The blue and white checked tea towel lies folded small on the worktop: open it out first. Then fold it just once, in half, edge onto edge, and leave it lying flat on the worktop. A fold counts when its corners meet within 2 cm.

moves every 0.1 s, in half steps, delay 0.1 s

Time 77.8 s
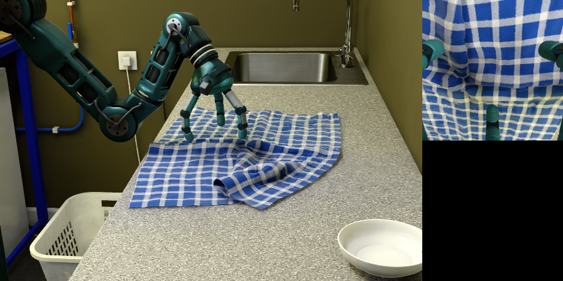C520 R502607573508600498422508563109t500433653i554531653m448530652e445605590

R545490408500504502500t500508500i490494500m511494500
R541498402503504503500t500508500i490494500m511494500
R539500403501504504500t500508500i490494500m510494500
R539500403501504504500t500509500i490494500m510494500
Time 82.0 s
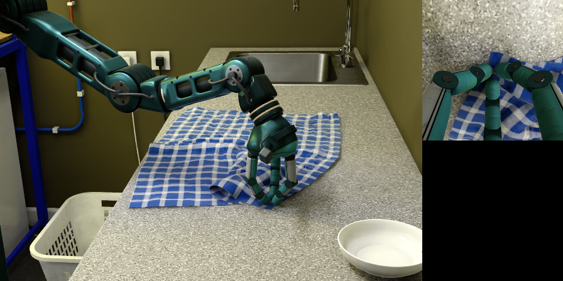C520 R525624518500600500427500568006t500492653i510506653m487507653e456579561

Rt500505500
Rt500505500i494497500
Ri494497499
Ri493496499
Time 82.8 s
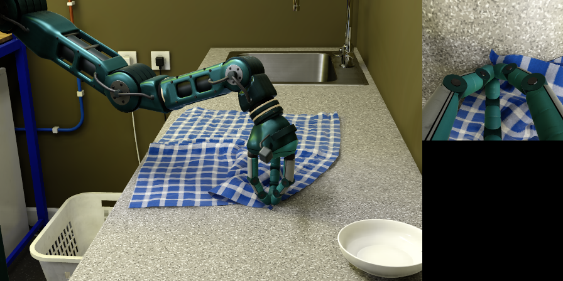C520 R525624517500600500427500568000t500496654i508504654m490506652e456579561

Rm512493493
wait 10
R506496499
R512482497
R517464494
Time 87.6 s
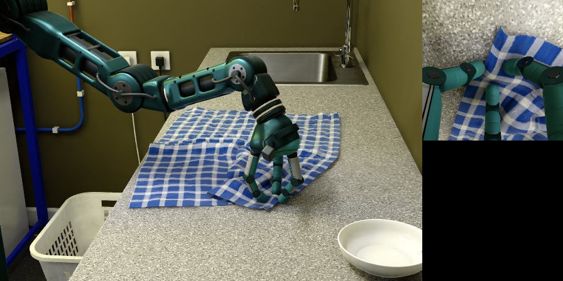C520 R526624521500600500427500568025t500482652i519511652m481511652e456580563

Rt500504500i497498500m503498500
Rt500505500i497498500m503498500
Ri497498501m503498501
Rt500504501i497498501m503498501
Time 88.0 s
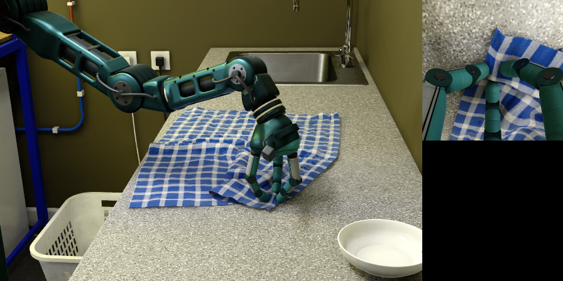C520 R526624521500600500427500568017t500487652i516509652m484509652e456580563

Rt500505500i497498500m503498500
Rt500505500i496498500m504498500
Rt500506499i496498500m504498500
Rt500506499i496498500m504498500
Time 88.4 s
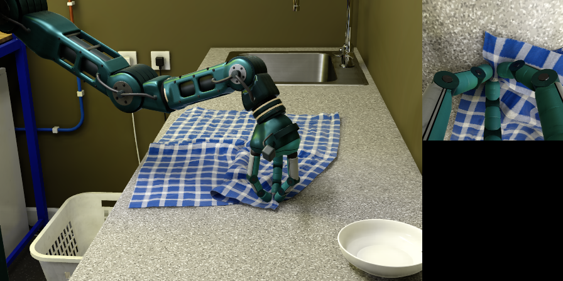C520 R527624521500600500427500568008t500491653i512507652m488507652e456580563

R498506500t500506499i495497500m505497500
Rt500501499
Rt500506497i495497497m505497497
Rt500511495i489494494m511494494
Rt500516492i484491490m515491490
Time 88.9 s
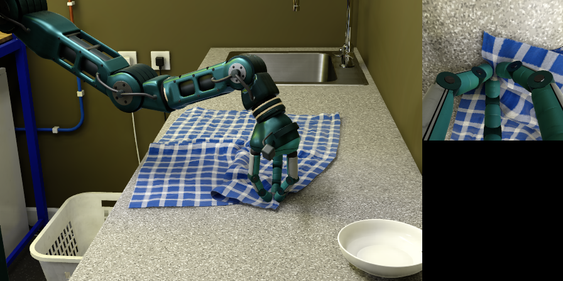C520 R526624521500600500427500568006t500492654i511507653m489506653e456580562

Rm516491490
hold
Rm515491491
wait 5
R504496499
R509482496
R513466493
R515456493
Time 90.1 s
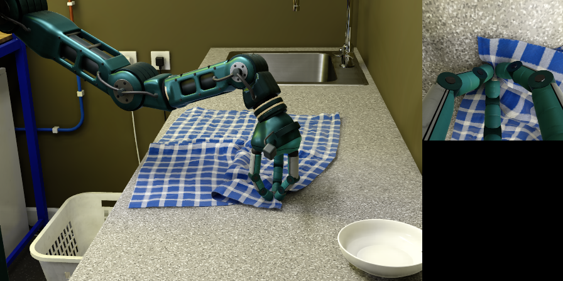C520 R528622520500600500427499568005t500492654i511506653m490506653e458577562

R515452493
R515454493
R509472496
hold
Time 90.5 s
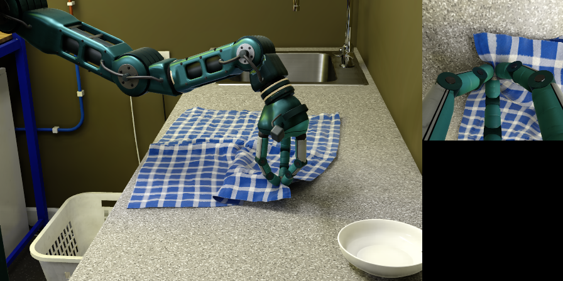C520 R531612519500600500427499568005t500492654i511506653m490506653e461568560

hold
hold
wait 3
R511480495494498493500
R525460492490498484500
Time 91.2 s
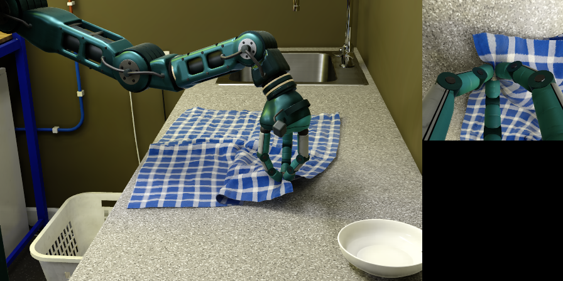C520 R531612519500600500427500568005t500492654i511506653m490506653e461569560

R534446488486498476500
R538444487486498473500
R542450484485498471500
R545468483483498471500
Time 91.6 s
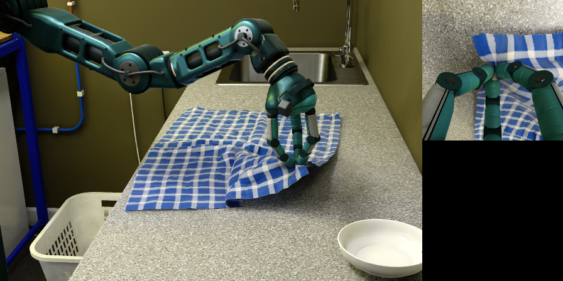C520 R538602516515599492427516566005t500492654i511506653m490506653e461570561

R543506482483498471500
R539542483483498471500
R535566482486498474500
R533570482486498476500
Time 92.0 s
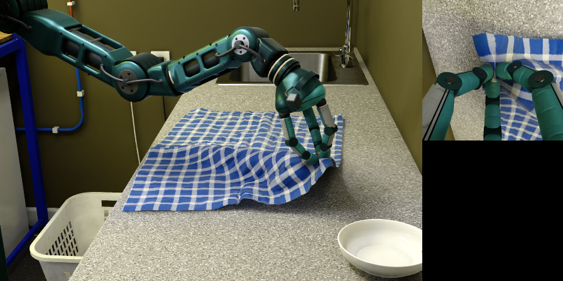C520 R547602512535592481432539562005t500492654i511506653m490506653e459576562

R529570483487498478500
R527566486487498480500
R524552488490498482500
R519538492493498485500
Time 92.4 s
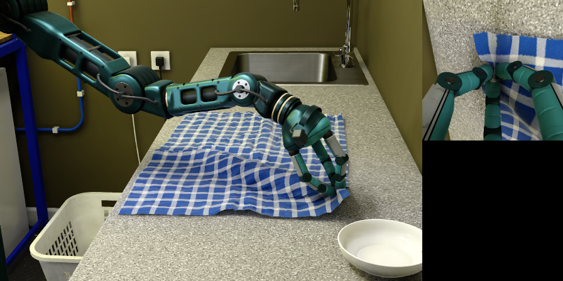C520 R555618508550582473439555556005t500492654i511506653m490506653e456581563

R509520496
hold
R500500500
hold
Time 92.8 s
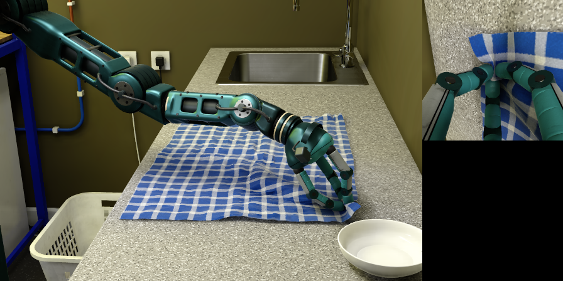C520 R557621507554579472441560555005t500492654i511506653m490506653e456580563

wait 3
Rt500506495i491495494m508495494
Rt500491498i503502498m496502498
Rt500481499i512507499m487507500
Rt500481500i514508500m485509501
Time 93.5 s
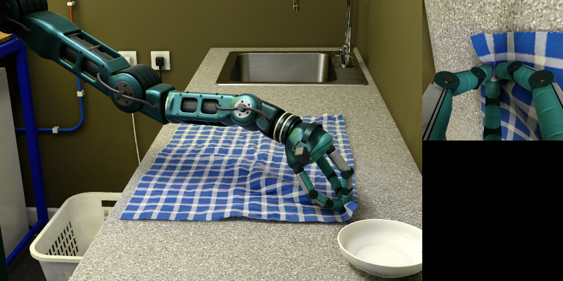C520 R557621507554579471441560555009t500488652i511507651m489506651e456580563

Ri511506501m489506501
Rt500496500
hold
hold
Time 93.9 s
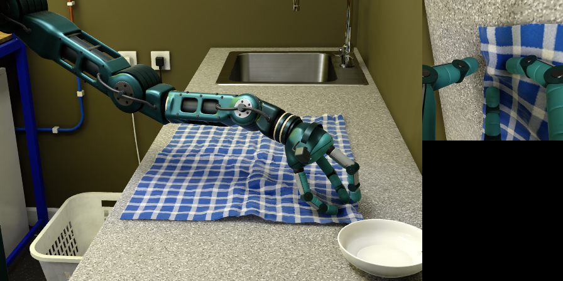C520 R557621507554579471441560555040t500472652i524514652m476514652e456580563

hold
R500496500
R497486503
R493472506
R491458516
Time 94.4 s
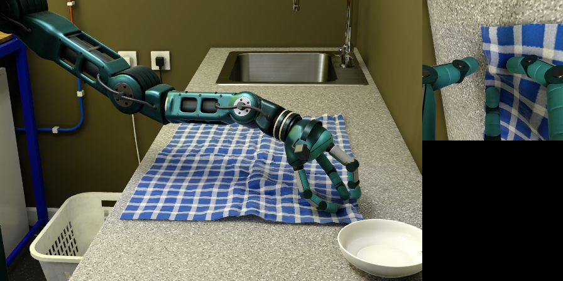C520 R556619508554579471441560555040t500472652i524514652m476514652e456581563

R494446528500498502500
R501450551499494504500
R512458571500490508500
R520468586500488510500
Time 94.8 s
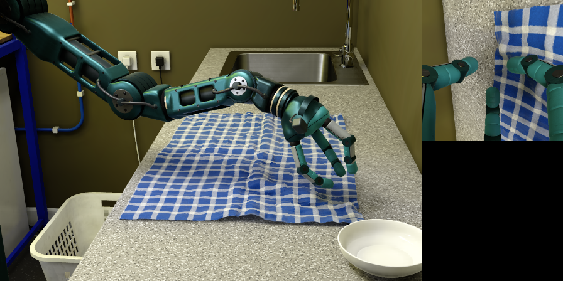C520 R556609518553581473437558552040t500472652i524514652m476514652e456586568

R522472589501488512500
R523476593501488512500
R525478593500488510500
R525484593500488508500
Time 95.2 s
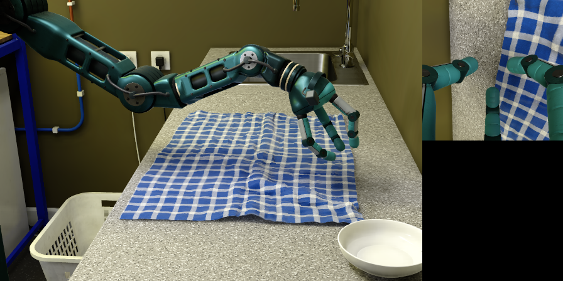C520 R561603537548585478429553546040t500472652i524514652m476514652e460583576

R525488593497486507500
R528490594497486507500
R528492594497486507500
R524492589497488507500
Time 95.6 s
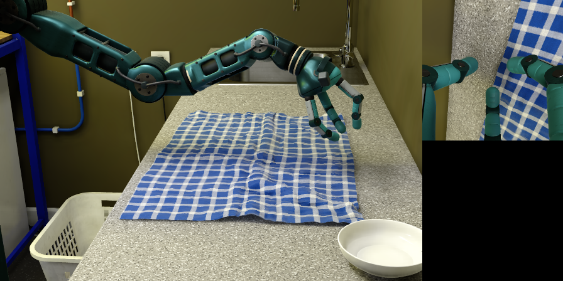C520 R567601557546587481422549538040t500472652i524514652m476514652e464579585

R522492579499490506500
R517494564499492504500
R513494548498492502500
R509498529
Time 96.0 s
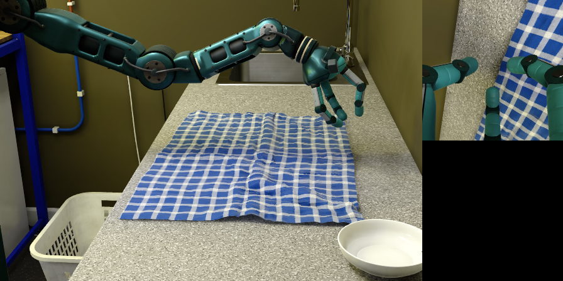C520 R570600570544588482418547533040t500472652i524514652m476514652e467576590

hold
hold
hold
R498506500
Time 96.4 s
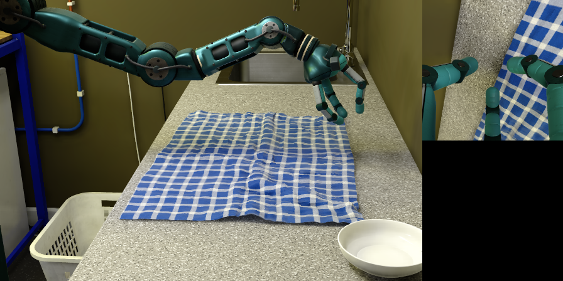C520 R571600572544588483418547531040t500472652i524514652m476514652e467574592

R498518500e500516500
R500534500e500530500
R500548500e500540500
R500544500e500538500
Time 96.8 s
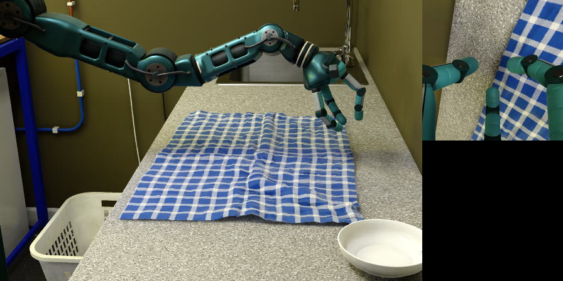C520 R571605572544588483418547532040t500472652i524514652m476514652e467578592

R500532500e502532500
R500528500e502530500
R500528500e502532500
R500526500e504532499
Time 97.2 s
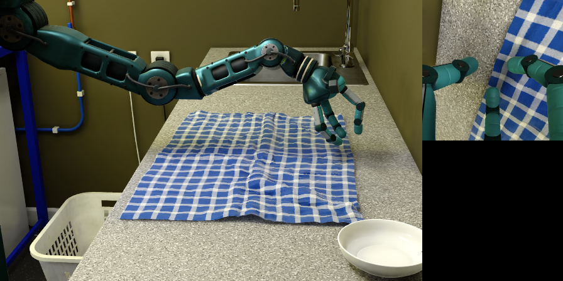C520 R571614572544588483418547531040t500472652i524514652m476514652e467587592

R500514500e504522499
R500504500e504510499
hold
hold
